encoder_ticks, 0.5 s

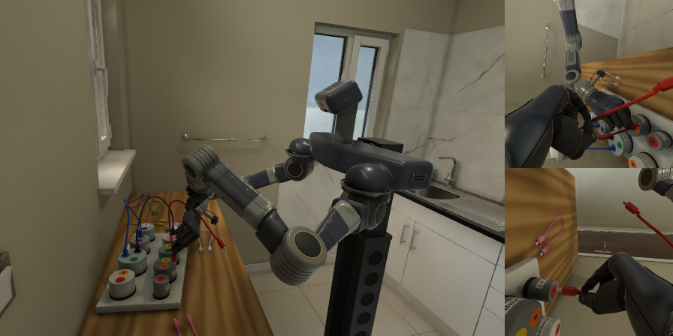R joints 44 62 -82 87 100 -38 -100, 580 -27 994, 72 33 -61, -31 94 14, 0, tips 16 37 125, 17 53 126, 6 44 67, -10 41 59, -21 40 54. L joints 28 87 -59 75 110 -83 -86, 533 26 1155, 44 -30 -85, 57 82 0, 0, tips 17 -43 107, 18 -56 109, 6 -45 63, -10 -43 56, -22 -42 51. Torso joints 600. Base. Camera 574 827 1504, -26 -93 -26, -97 25 6
2543,2755,1116,3042,3181,1614,908,0,16,37,125,17,53,126,6,44,67,-10,41,59,-21,40,54,2368,3035,1373,2902,3302,1105,1067,0,17,-43,107,18,-56,109,6,-45,63,-10,-43,56,-22,-42,51,600,0,0,2048

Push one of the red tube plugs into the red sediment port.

2369,2827,1132,2836,3069,1730,1020,0,16,48,122,19,41,122,6,44,68,-11,42,60,-21,40,55,2374,2910,1393,2777,3265,1222,745,0,23,-68,84,24,-31,88,6,-45,63,-11,-43,56,-22,-42,51,600,0,0,2048
